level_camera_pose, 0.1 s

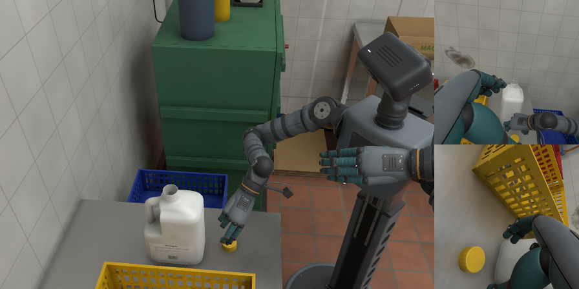R 32 986 764, -39 91 12, -31 0 -95, 73, tips 15 3 124, 24 90 125, 6 91 125, -10 40 66, -22 39 60. L 281 601 656, -35 66 66, 94 26 24, 96, tips 15 12 123, 21 -106 124, 4 -106 125, -13 -107 122, -28 -104 102. Camera 1073, 0 65 76, 100 1 0
R508746441461591512469500405073t500500500i500500500m500500500r500500500l500500500 L570650414465566566594526524096t500500500i500500500m500500500r500500500l500500500

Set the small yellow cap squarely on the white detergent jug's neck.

R508747441461591513469500405071t500502500i500498500m500498500
